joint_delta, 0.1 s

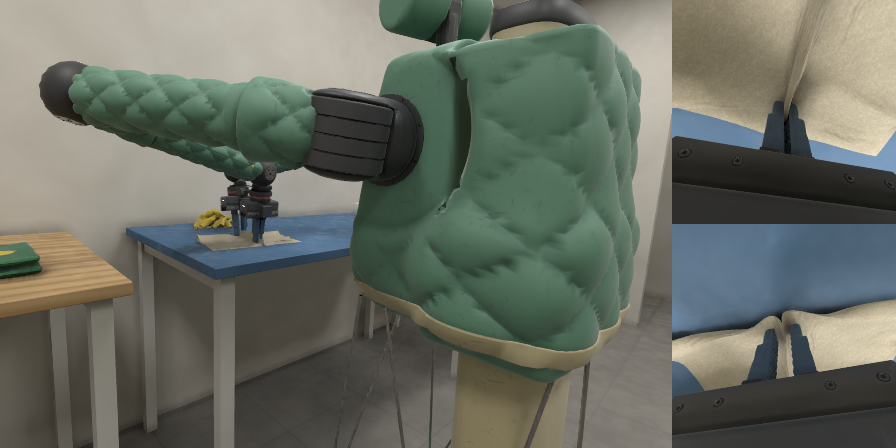R joints 99 22 -108 93 104 -77 -113, 776 28 820, -12 0 -99, 1 -100 0, 16. L joints 101 33 -110 119 -95 73 -94, 657 36 818, 10 -1 -99, 0 -100 1, 3. Torso joints 545. Base. Camera -346 670 1040, 71 -69 -14, -69 -72 4

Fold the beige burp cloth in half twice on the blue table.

R498501499502493505502500 L500500500500500500500502 B500500500
